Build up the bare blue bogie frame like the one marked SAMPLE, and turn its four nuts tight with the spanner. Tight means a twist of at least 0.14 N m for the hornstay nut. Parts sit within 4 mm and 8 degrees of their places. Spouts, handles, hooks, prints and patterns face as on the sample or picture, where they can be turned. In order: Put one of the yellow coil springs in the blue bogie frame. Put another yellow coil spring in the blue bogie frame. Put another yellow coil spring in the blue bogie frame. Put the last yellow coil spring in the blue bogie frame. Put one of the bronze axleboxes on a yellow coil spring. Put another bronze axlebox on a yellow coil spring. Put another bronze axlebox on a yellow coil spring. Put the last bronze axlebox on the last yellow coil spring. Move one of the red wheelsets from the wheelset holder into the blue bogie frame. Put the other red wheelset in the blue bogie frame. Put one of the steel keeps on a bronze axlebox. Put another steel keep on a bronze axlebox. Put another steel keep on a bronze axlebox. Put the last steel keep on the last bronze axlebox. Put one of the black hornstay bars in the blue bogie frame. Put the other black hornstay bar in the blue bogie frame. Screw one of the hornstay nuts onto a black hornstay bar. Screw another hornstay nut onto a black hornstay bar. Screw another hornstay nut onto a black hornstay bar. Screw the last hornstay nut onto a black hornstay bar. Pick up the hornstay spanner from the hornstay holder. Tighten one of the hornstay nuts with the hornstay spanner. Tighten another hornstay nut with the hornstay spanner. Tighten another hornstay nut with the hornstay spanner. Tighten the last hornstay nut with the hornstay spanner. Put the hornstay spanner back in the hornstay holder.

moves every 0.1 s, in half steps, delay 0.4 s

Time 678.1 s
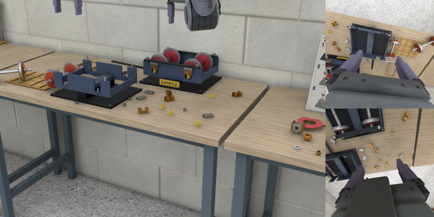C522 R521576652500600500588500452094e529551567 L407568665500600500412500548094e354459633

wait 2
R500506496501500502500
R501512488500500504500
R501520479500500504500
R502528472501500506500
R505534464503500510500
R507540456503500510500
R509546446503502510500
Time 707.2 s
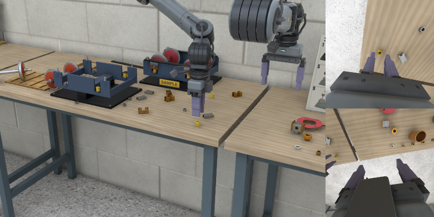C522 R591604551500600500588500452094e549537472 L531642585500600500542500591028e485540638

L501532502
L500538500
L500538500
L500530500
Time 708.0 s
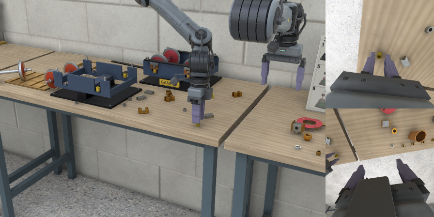C522 R591604551500600500588500452094e549537472 L531651586500600500542500591028e486542635

hold
hold
hold
L500500500500500500496
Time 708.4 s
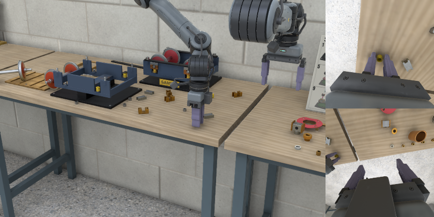C522 R591604551500600500588500452094e549537472 L531652585500600500542500591015e486543634

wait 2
L501490502
L497474504
L483450511e483480529
L463434520e468470543
L442434531
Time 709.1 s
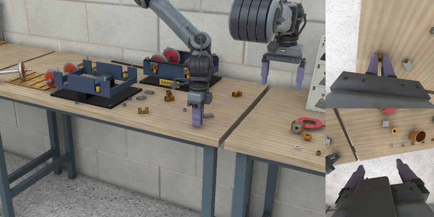C522 R591604551500600500588500452094e548537472 L531652585500600500542500591015e486543634

L424444540
L413454545500502500500
L410462549e412446543
L408468548e411442537
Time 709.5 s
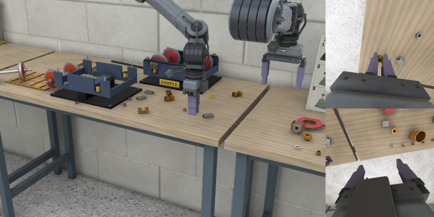C522 R591604551500600500588500452094e548537472 L522637591500600500542500591015e478537643

L409472550e406438526
L408476548500502500500e394438512
L408478548e375442490
L406480549500502500500e372442476
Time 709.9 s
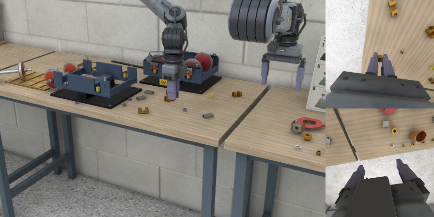C522 R591604551500600500588500452094e548537472 L505630600500600500543500590015e459525653

L406482549e377440463
L408482552e388438453
L407484550500502500500e404434454
L407484550e420434455
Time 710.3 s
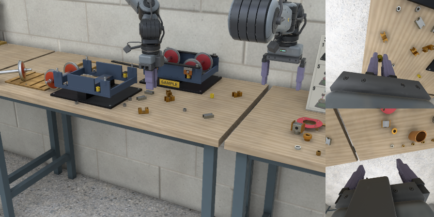C522 R591604551500600500588500452094e548537472 L484625611500600500544500590015e433512652

L407486550e430436452
L407486550
L407488550500502500500
L407488550
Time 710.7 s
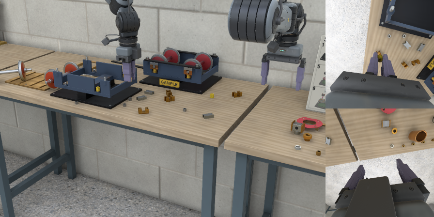C522 R591604551500600500588500452094e548537472 L464621623500600500545500589015e411498642

L407488550
L405490551501502502500
L405492551
L407494550
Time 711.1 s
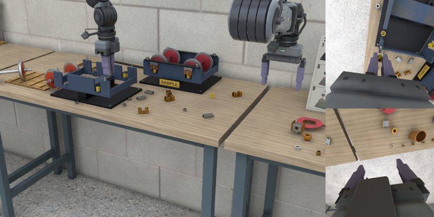C522 R591604551500600500588500452094e548537472 L443618634500600500546500589015e399486631

L404498550500502500500
L407502550
L410508549
L425522542
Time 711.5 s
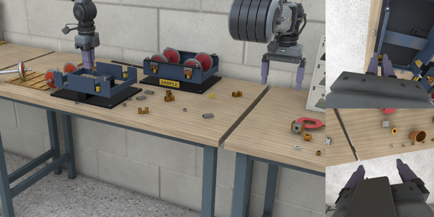C522 R591604551500600500588500452094e548537472 L423616646500600500547500588015e394480624

L442534531
L470532517
L491522504500502500500
L500512500
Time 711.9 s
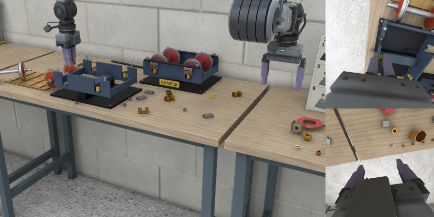C522 R591604551500600500588500452094e548537472 L403619656500600500548500588015e394481625

L500506500
hold
hold
hold
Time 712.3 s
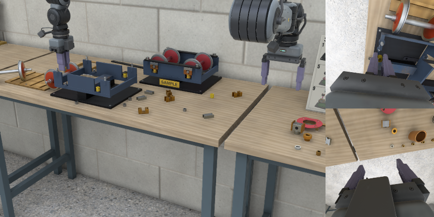C522 R591604551500600500588500452094e549537472 L400624658500600500548500587015e397485628

L500504500
L500510500501500502500
L499528498
L499546498
L502552499
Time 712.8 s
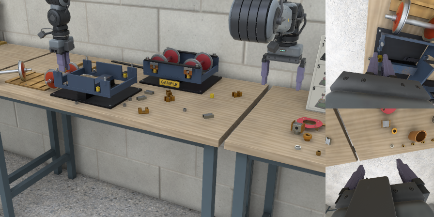C522 R591604551500600500588500452094e549537472 L400625658500600500548500588015e397485629

L502548499
L500534500
L498520501
hold
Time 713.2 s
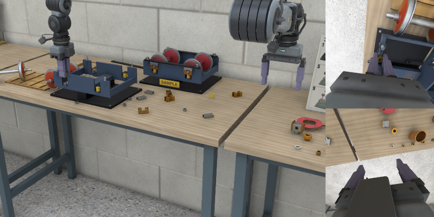C522 R591604551500600500588500452094e549537472 L400633658499600500548500587015e401492633

hold
L500500500
hold
L500500500500500500510
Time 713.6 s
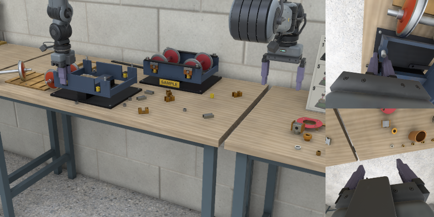C522 R591604551500600500588500452094e549537472 L399638658499600500548500588015e404496635

L500500500500500500506
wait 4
L500496500
L500480500
L500460500
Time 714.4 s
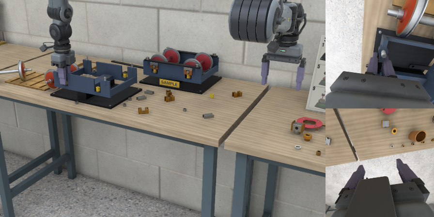C522 R591604551500600500588500452094e548537472 L400638658499600500548500588021e404496635

L498436501
L504424500500500500508
L526442498
L554468500
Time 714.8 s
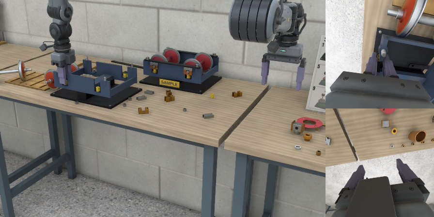C522 R591604551500600500588500452094e548537472 L400635658499600500548500588021e402492633

L582488500
L598496499500502500500
L606502499
L606504499
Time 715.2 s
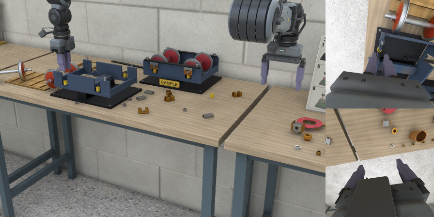C522 R591604551500600500588500452094e548537472 L403622658499600500548500588029e396483627

L606506499
L606506499499502498500e536528542
L606508497e544528548
L605508500500502500500
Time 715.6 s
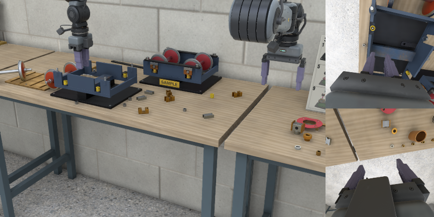C522 R591604551500600500588500452094e549537472 L425621658499600501549500587029e399487632

L604510498
L606510497
L604512498500502500500
L604512498
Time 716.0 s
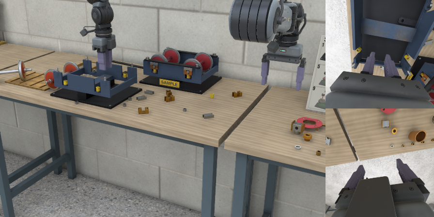C522 R591604551500600500588500452094e549537472 L448623657500600500550500587029e408493641

L604512498
L606510499e584532539
L605512500500502500500
L605512500
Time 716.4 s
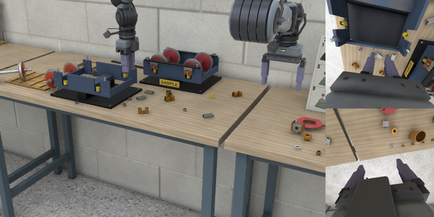C522 R591604551500600500588500452094e549537472 L471625656499600501551500586029e422501650

L603512496
L604512498500502500500
L605514500
L604516498e597526503
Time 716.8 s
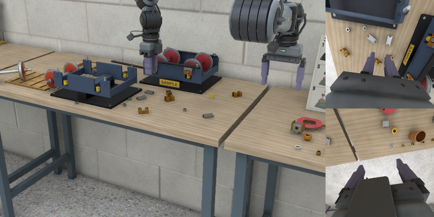C522 R591604551500600500588500452094e549537472 L494628656499600501552500586029e441509657

L604516498e599522498
L605516500500502500500e600522491
L604520498
L599524498499502498500
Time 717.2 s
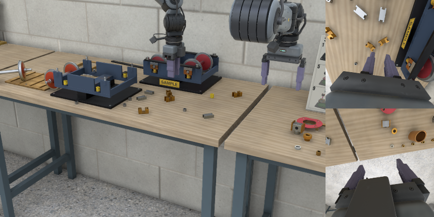C522 R591604551500600500588500452094e549537472 L517631655499600501553500585029e462516659

L584528499
L564530499
L535526498
L509518500
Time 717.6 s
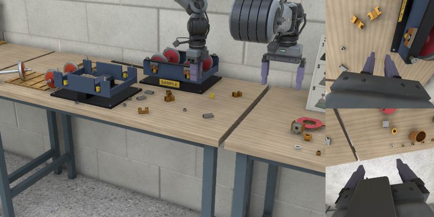C522 R591604551500600500588500452094e549537472 L540635654500600500553500585029e484521655

L499512503
L500508500
hold
hold
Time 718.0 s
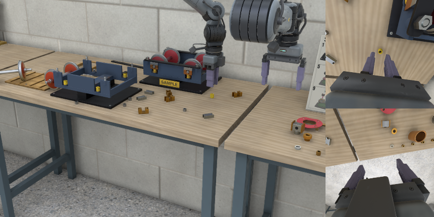C522 R591604551500600500588500452094e549537472 L552641654500600500554500584029e494525649

hold
hold
L501514502
L501530502
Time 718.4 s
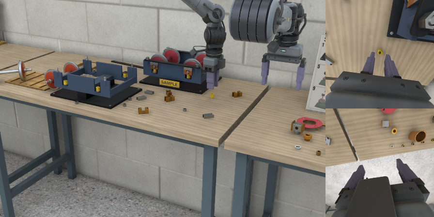C522 R591604551500600500588500452094e548537472 L552642654500600500554500584029e494525648

L500540500
L500538500
L500530500
L501518502500502500482
L498510501
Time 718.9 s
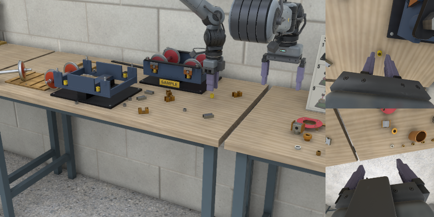C522 R591604551500600500588500452094e549537472 L552646654500600500554500584029e497528645

L500504500
hold
hold
hold
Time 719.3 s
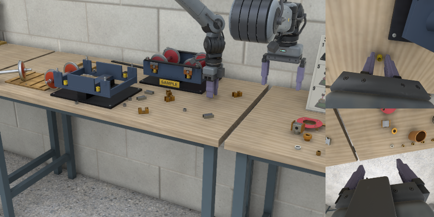C522 R591604551500600500588500452094e549537472 L552652654500600500554500584029e500531641

hold
hold
hold
L500490500
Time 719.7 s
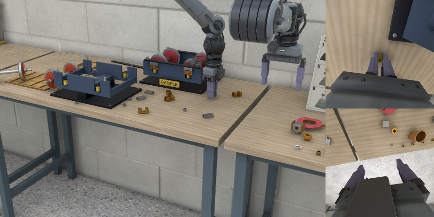C522 R591604551500600500588500452094e548537472 L552652654500600500554500584014e500531641

L498474501
L482450509
L462432514500498500500e438456560
L440432523
L421442526498498501500
L410454529
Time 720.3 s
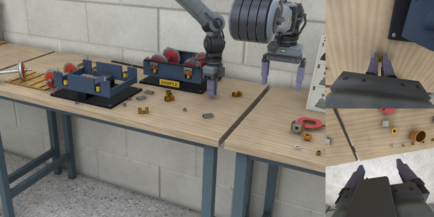C522 R591604551500600500588500452094e548537472 L552648654500600500555500584014e495528646

L407460533
L405468533500498500500
L403472534
L401474533e417462508
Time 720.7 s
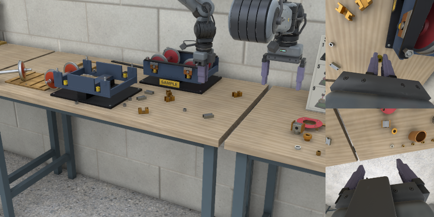C522 R591604551500600500588500452094e548537472 L537634660500600500553500585014e476518658

L402476533
L401478535500498500500
L401482533
L401482535
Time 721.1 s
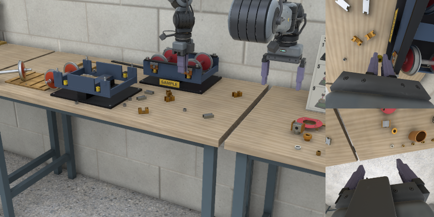C522 R591604551500600500588500452094e548537472 L516627667500600500552500585014e456510661

L401482535500498500500
L401484535
L401486535e446472480
L401486535500498500500e454468483
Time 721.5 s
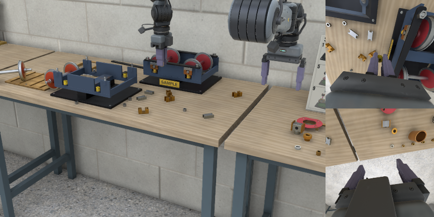C522 R591604551500600500588500452094e548537472 L494623675500600500552500586014e438503659

L399486534e457476481
L399488534
L401492533500498500500
L401494535
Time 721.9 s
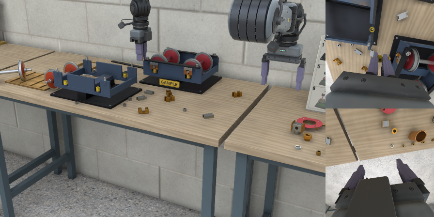C522 R591604551500600500588500452094e548537472 L473619683500600500551500586014e426497654

L400496536
L399500534501498502500
L403508534
L420522528
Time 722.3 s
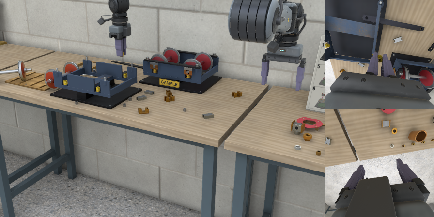C522 R591604551500600500588500452094e548537472 L451617691500600500549500587014e418494650

L441534520
L468530511
L491522504
L498512501
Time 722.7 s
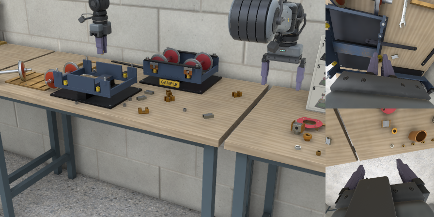C522 R591604551500600500588500452094e548537472 L427619700499600500549501587014e417495648

L502506499
L500502500
hold
hold
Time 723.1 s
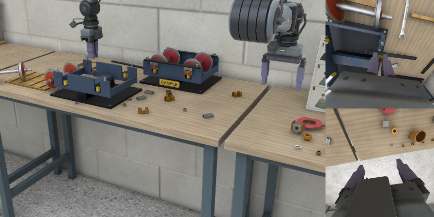C522 R591604551500600500588500452094e549537472 L423624701499600500549500587014e420499649

L500504500
L498512501
L500530500
L500544500
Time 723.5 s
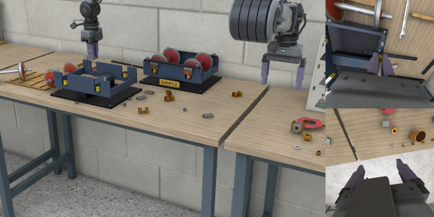C522 R591604551500600500588500452094e549537472 L423624701499600500549500587014e420499649

L502550499
L500548500
L500534500
L500520500
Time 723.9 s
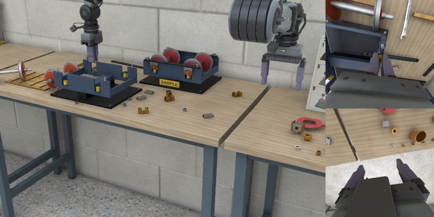C522 R591604551500600500588500452094e549537472 L423630701499600500549500587014e424504650

hold
hold
hold
hold
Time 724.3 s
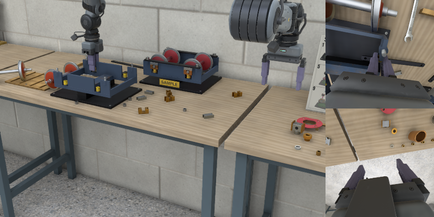C522 R591604551500600500588500452094e549537472 L423638701499600500549500587014e429511650

hold
L498500501
hold
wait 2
L500500500499500498510
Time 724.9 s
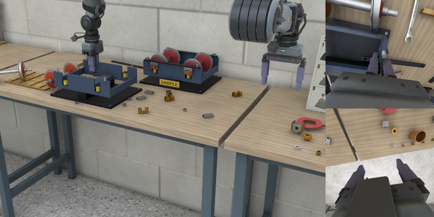C522 R591604551500600500588500452094e549537472 L423638701499600500549500587014e429512650

L500500500499498498506
hold
hold
hold
hold
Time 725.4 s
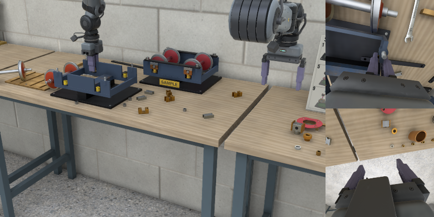C522 R591604551500600500588500452094e548537472 L423638701500600500548500588014e430512650

L500492500
L500476500e482468504
L500450500
L498424501
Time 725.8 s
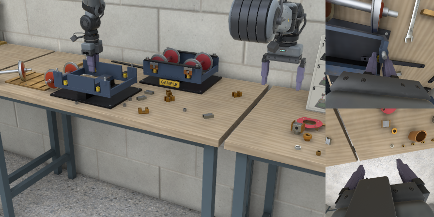C522 R591604551500600500588500452094e548537472 L423638701500600500548500588020e430512650

L511418495500506500513
L537430484500516500500
L565450470500522500500
L587472459500526500500
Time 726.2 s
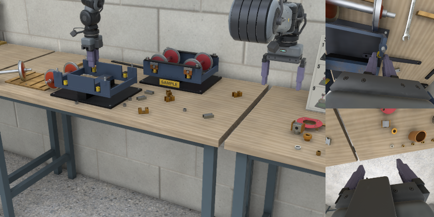C522 R591604551500600500588500452094e548537472 L423628701500600500548500588020e422502651

L598488454499528498500
L600496455497526499500
L600500455498526501500
L602506454500528500500e529506522
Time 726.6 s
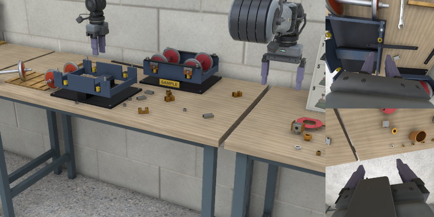C522 R591604551500600500588500452094e548537472 L435616695500600501561500580033e415492648

L601510452500528500500e537508526
L600510455499526498500
L600514453499526498500
L598518454500526500500
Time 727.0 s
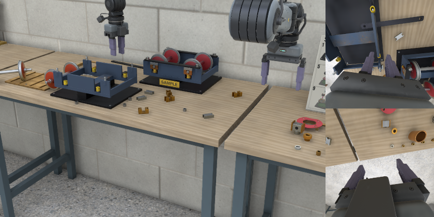C522 R591604551500600500588500452094e549537472 L457616685500600500576500565033e418493650

L598524454500528500500
L596528455500528500500e574528528
L592538457500526500500
L590548460500526500500
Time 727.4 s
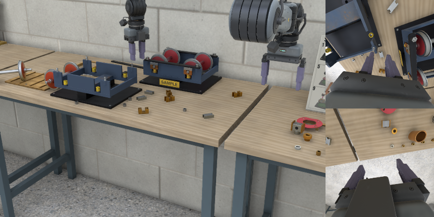C522 R591604551500600500588500452094e549537472 L479619674500600500587500548033e429497656

L572560465498526501500
L548570476500524500500
L525562488500516500500
L509538496
